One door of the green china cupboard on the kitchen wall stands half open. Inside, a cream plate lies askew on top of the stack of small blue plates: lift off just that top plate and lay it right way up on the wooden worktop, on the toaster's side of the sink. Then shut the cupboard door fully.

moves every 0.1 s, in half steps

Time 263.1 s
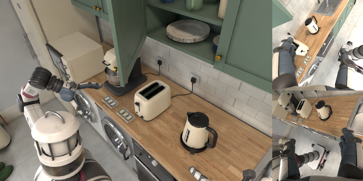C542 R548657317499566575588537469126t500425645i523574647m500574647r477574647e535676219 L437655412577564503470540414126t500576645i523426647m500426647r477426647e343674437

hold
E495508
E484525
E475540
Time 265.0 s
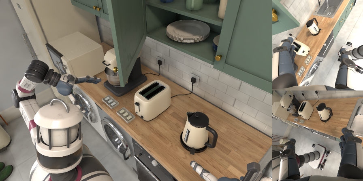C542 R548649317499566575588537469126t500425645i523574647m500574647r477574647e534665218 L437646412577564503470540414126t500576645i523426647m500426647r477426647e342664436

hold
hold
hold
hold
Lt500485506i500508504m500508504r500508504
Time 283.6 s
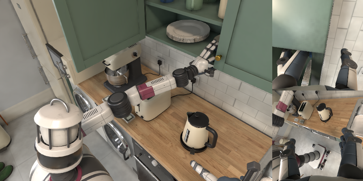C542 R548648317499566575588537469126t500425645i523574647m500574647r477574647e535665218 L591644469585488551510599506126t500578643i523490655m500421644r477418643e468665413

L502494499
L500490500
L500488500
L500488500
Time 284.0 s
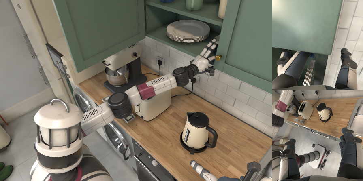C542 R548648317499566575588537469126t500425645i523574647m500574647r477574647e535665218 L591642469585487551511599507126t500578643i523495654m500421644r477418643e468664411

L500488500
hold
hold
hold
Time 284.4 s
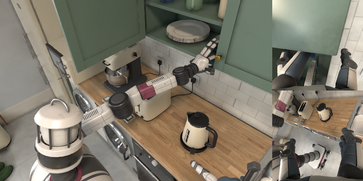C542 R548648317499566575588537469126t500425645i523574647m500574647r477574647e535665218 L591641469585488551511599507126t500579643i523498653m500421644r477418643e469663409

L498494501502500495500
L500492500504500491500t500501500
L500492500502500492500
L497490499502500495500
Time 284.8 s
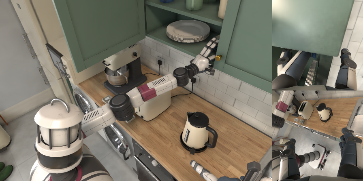C542 R548648317499566575588537469126t500425645i523574647m500574647r477574647e535665218 L591640469585483550515599509126t500580643i523503652m500421644r477418643e470663407

L497488499
L496490500
L497492499
hold
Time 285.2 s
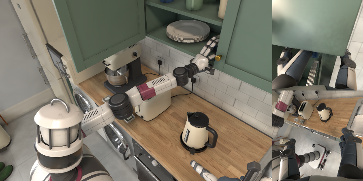C542 R548648317499566575588537469126t500425645i523574647m500574647r477574647e535665218 L591639469585482550515598509126t500580643i523505651m500421644r477418643e469663409

hold
hold
L496496505
L491494509501496497500
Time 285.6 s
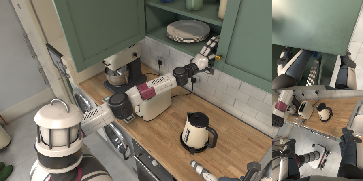C542 R548648317499566575588537469126t500425645i523574647m500574647r477574647e535665218 L591639469585482550515598509126t500580643i523505651m500421644r477418643e469663410

L487496514
L484498517500496500500
L481498524500496500500
L478496527499494498500
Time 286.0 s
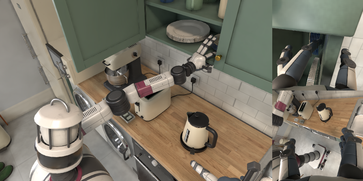C542 R548648317499566575588537469126t500425645i523574647m500574647r477574647e535665218 L588639473583482552515598510126t500580643i523505651m500421644r477418643e465664416

L479498529
L479498529500496500500
L480498531500494500500
L482496530
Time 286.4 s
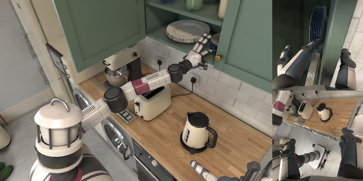C542 R548648317499566575588537469126t500425645i523574647m500574647r477574647e535665218 L583639480581482555515598510126t500580643i523504651m500421644r477418643e462664420

L485496526499496498500
L488500524499496498500
L493502520500496500500
L494500514
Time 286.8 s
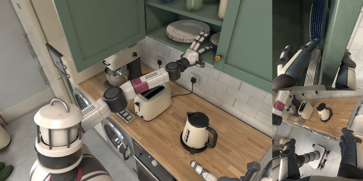C542 R548648317499566575588537469126t500425645i523574647m500574647r477574647e535665218 L581639485580482557515598511126t500580643i523499653m500421644r477418643e462664421

hold
hold
hold
L493510499496498505500e486506521
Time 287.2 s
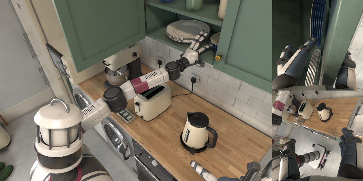C542 R548648317499566575588537469126t500425645i523574647m500574647r477574647e535665218 L580638485580482558515598510126t500579643i523492655m500421644r477418643e462663421

L487520500491498509500e471506536
L485526506t500499500e477508533
L491526509497500504500e486514516
L502520508e502512499
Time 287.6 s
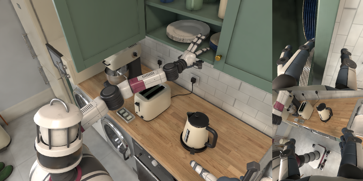C542 R548648317499566575588537469126t500425645i523574647m500574647r477574647e535666218 L578644486580488559510599507126t500578644i523491655m500421644r477418643e457666427

L509510504e513502486
L513504502
L513500502
L508494502502500499500
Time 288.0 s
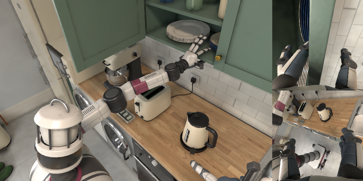C542 R548648317499566575588537469126t500425645i523574647m500574647r477574647e535666218 L580644487580488559510599507126t500578644i523490656m500421644r477418643e461665422

L505488502504500498500
L501484502503500496500
L500484500503500494500
L500482500503500494500t500501500
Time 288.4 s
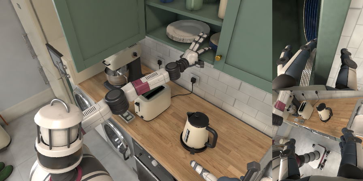C542 R548648317499566575588537469126t500425645i523574647m500574647r477574647e535666218 L581641487580484558513599509126t500578644i523498653m500421644r477418643e464664418

L502484499503500496500
L499486498503500496500
L500490496
hold
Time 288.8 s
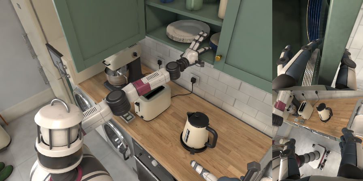C542 R548648317499566575588537469126t500425645i523574647m500574647r477574647e535666218 L581640487580482558515598511126t500579643i523504651m500421644r477418643e466664416

L499494498
Lt500501500
hold
hold
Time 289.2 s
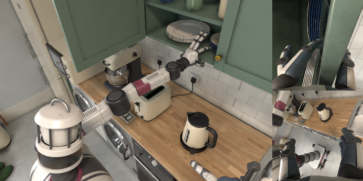C542 R548648317499566575588537469126t500425645i523574647m500574647r477574647e535666218 L581639487580482558515598511126t500580643i523504651m500421644r477418643e466663415

L497492499t500499500
L499488498499498498500
L501488493e497496499
L503492485500500500500e485502524
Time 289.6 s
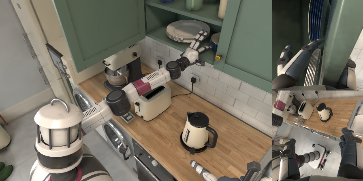C542 R548648317499566575588537469126t500425645i523574647m500574647r477574647e535665218 L581638486579482558515598511126t500579643i523505651m500421644r477418643e466663415

L504496482500502500500t500504498
L507498478499504498500t500506497
L510498472499504498500t500504498
L512500471498504501500
